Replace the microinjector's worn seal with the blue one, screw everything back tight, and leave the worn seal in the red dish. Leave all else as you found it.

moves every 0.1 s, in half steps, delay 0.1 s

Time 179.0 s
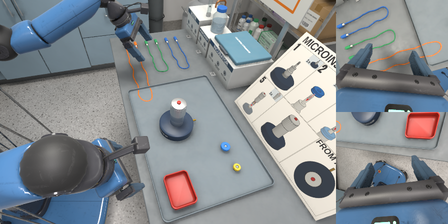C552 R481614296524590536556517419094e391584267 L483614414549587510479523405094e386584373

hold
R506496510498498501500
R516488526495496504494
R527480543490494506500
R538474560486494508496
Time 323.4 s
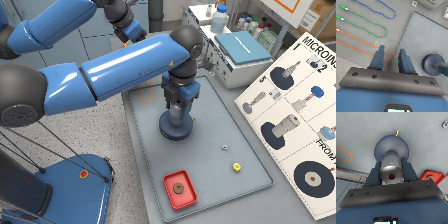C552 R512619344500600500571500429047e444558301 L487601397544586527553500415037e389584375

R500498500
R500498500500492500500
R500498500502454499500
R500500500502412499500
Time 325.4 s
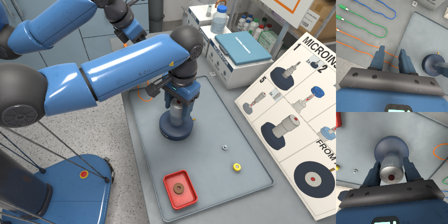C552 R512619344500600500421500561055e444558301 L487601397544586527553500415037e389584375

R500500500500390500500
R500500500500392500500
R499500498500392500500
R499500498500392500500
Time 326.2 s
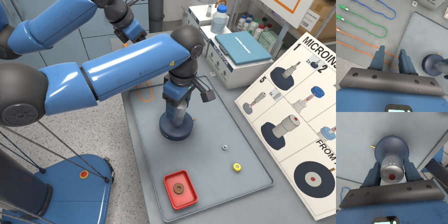C552 R512619344500600500448499415055e445557301 L487601397544586527553500415037e389584375

R500500500502392499500
R500500500500400500500
R500498500500438500500
R500498500500478500500
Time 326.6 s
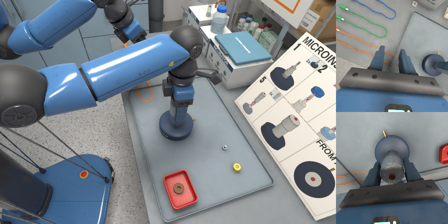C552 R512619344500600500518500402055e444558301 L487601397544586527553500415037e389584375

hold
R500500500500500500460
R500500500500502500460
R500500500500500500460
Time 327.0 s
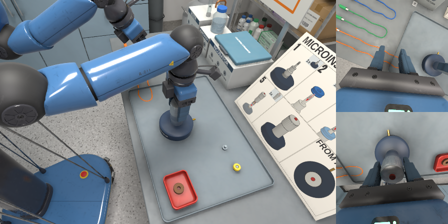C552 R512619344500600500536500407055e444558301 L487601397544586527553500415037e389584375

hold
hold
R498498501500500500460
R498498501500500500490
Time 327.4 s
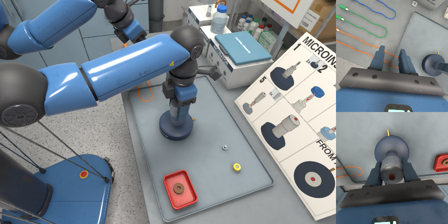C552 R512619344500600500536500407048e444558301 L487601397544586527553500415037e389584375

R498498501500500500490
R498498501500500500490
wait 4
R498500501500548500500
R498500501500594500500
R498500501500608500500
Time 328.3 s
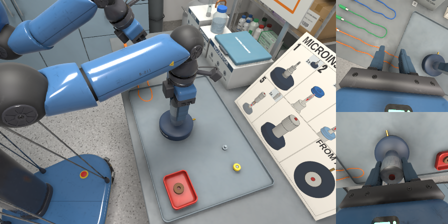C552 R512619344500600500522500402047e444558301 L487601397544586527553500415037e389584375

R498500501500608500500
R498500501500608500500
R498500501500610500500
R498500501500610500500
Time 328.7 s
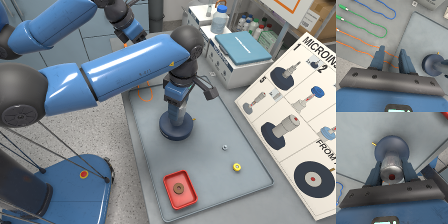C552 R512619344500600500442500418047e444558301 L487601397544586527553500415037e389584375

R498500501500608500500
R498500501500608500500
R498500501500610500500
R498500501500610500500
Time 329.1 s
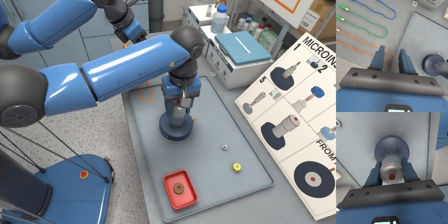C552 R512620344500600500401500488047e444558301 L487601397544586527553500415037e389584375

R497500499500608500500
R497500499500608500500
R498500501500610500500
R498500501500610500500
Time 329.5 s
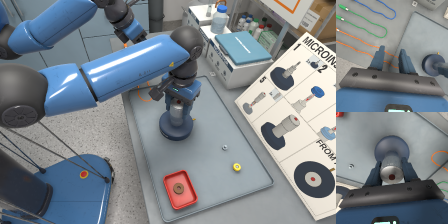C552 R512620344500600500418500558047e444558301 L487601397544586527553500415037e389584375

R498500501500608500500
R498500501500608500500
R498500501500608500500
R498500501500608500500
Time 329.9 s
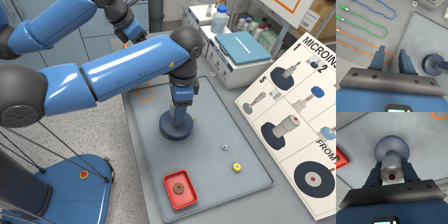C552 R512620344500600500488500599047e444558301 L487601397544586527553500415037e389584375

R498500501500610500500
R498500501500610500500
R498500501500608500500
R498500501500608500500
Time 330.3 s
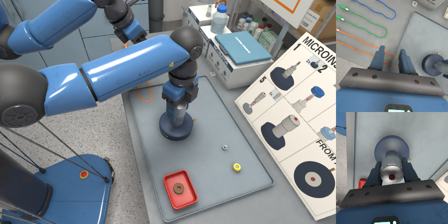C552 R512620344500600500574500568047e444558301 L487601397544586527553500415037e389584375

R498500501500610500500
R498500501500610500500
R498500501500608500500
R498500501500608500500
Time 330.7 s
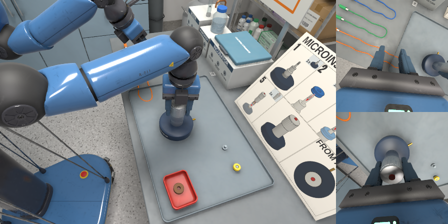C552 R512620344500600500600500491047e444558301 L487601397544586527553500415037e389584375

R498500501500602500510
R498500501500562500508
R498498501500522500500
hold
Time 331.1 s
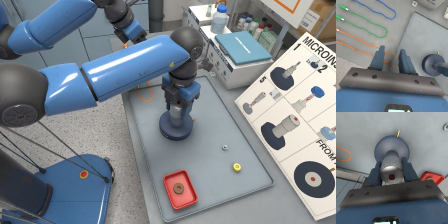C552 R512620344500600500571500430047e444558301 L487601397544586527553500415037e389584375

R500500500500492500500
R500500500500454500500
R500498500502416499500
R500500500502400499500
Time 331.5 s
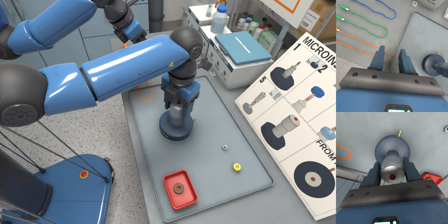C552 R512620344500600500580500440055e444558301 L487601397544586527553500415037e389584375

R500500500500398500500
R500498500500398500500
R500498500500396500500
R499500498500396500500
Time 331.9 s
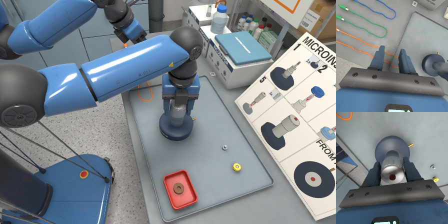C552 R512620344500600500600500504055e444558301 L487601397544586527553500415037e389584375

R500500500500396500500
R500500500500396500500
R500498500500404500500
R500500500500442500500
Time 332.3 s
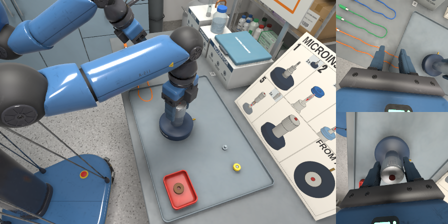C552 R512620344500600500559500580055e444558301 L487601397544586527553500415037e389584375

R500500500500480500500
hold
R500498500500500500460
R500498500500502500460
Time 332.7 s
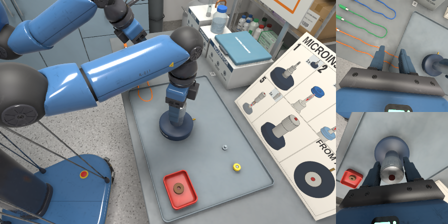C552 R512620344500600500536500593055e444558301 L487601397544586527553500415037e389584375

R500500500500502500460
hold
R498500501500500500490
R498500501500500500490
R498500501500500500490
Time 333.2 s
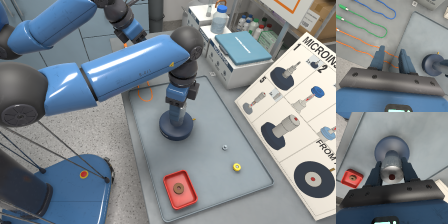C552 R512620344500600500537500593047e444558301 L487601397544586527553500415037e389584375

hold
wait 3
R498500501500534500500
R498502501500568500500
R498502501500580500500
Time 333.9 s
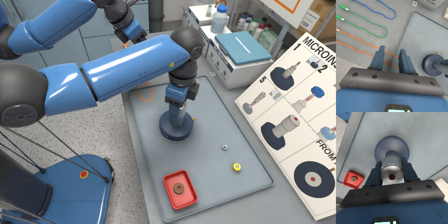C552 R512620344500600500546500589047e444558301 L487601397544586527553500415037e389584375

R498502501500580500500
R498502501500580500500
R498502501500580500500
R498502501500580500500
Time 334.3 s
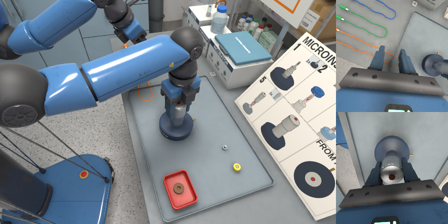C552 R512620344500600500589500546047e444558301 L487601397544586527553500415037e389584375

R498502501500576500500
R498502501500562500500
R498502501500548500500
R498502501500536500500
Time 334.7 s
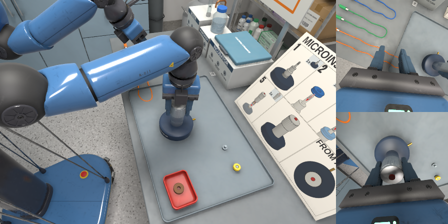C552 R512620344500600500600500494047e444558301 L487601397544586527553500415037e389584375

R498502501500524500500
R498502501500512500500
R498502501500508500500
hold
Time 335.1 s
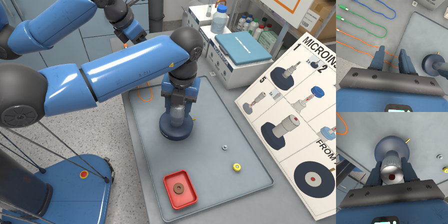C552 R512620344500600500598500478046e444558301 L487601397544586527553500415037e389584375

hold
R500500500500500500500
hold
hold
hold
R500500500500500500521
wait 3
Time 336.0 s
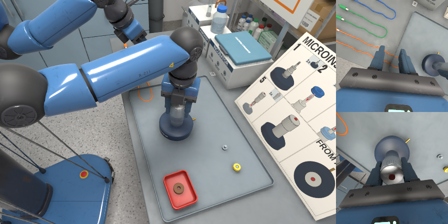C552 R512620344500600500597500478046e444558301 L487601397544586527553500415037e389584375

hold
R500498500
hold
hold
R498476501500504500500 L500500500500500500540
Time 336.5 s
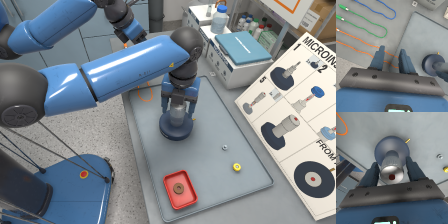C552 R512620344500600500597500478067e444558301 L487601397544586527553500415037e389584375

R498450501500506500500 L500500500500500500540
R497434499 L498500501500500500540
R497430499 L497500499500500500540
R493438492502502499500 L499498498500500500540
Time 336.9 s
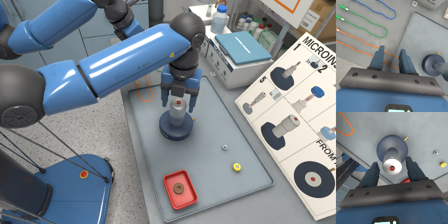C552 R512613344500600501597500475067e444558301 L487601397544586527553500415039e389584375

R485454482508508499506 L500498500500500500534
R469474465514514497500
R457490450519518495511
R450496442524522491500
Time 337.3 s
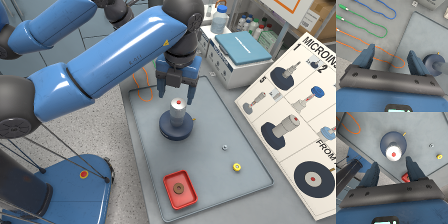C552 R509601341502600505596500471067e440563297 L487601397544586527553500415083e389584375

R447498439524524491516
R447498441524524491500
R447498441524524489505
R449500440523524487500
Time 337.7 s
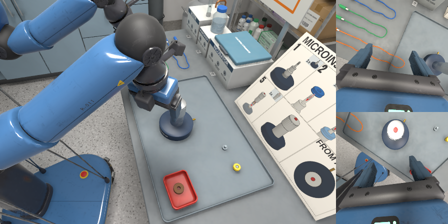C552 R497599327513596524588500453083e424576283 L487601397544586527553500415094e389584375

R452500441523522487504
R453498443520522486500
R458496447518520487500
R470498462514514491500
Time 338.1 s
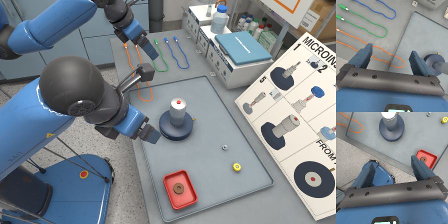C552 R486599314528589536579500438092e402583271 L487601397544586527553500415094e389584375

R481498479506508493500
R493500492501504497500
hold
hold
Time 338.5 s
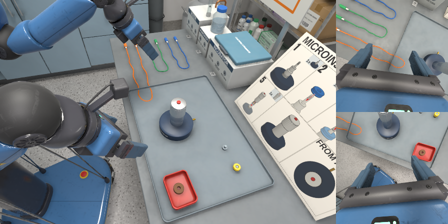C552 R481598308536585539574500433092e391584267 L487601397544586527553500415094e389584375

R500500500500500500500
R500498500
hold
hold
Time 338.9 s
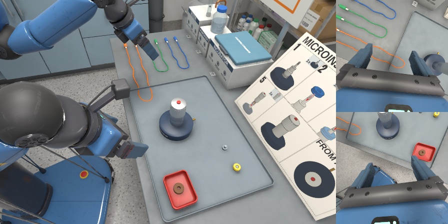C552 R481598308536585539574500433092e391584267 L487601397544586527553500415094e389584375

L499498498
R500500500
L500500500
hold
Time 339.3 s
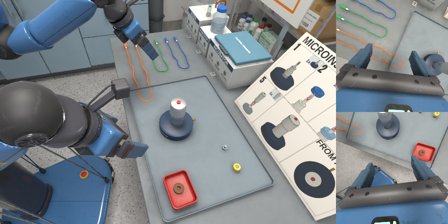C552 R481598308536585539574500433092e391584267 L487601397544586527553500415094e389584375

hold
hold
hold
hold
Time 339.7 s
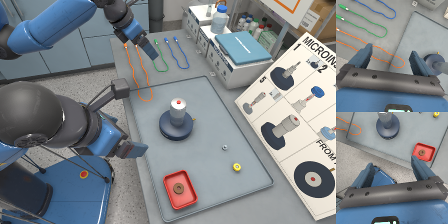C552 R481598308536585539574500433092e391584267 L487601397544586527553500415094e389584375

hold
hold
hold
hold
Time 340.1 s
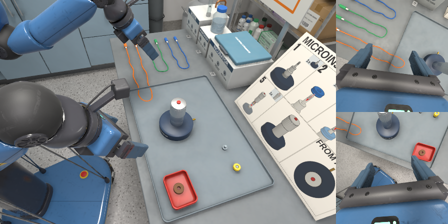C552 R481598308536585539574500433092e391584267 L487601397544586527553500415094e389584375

done
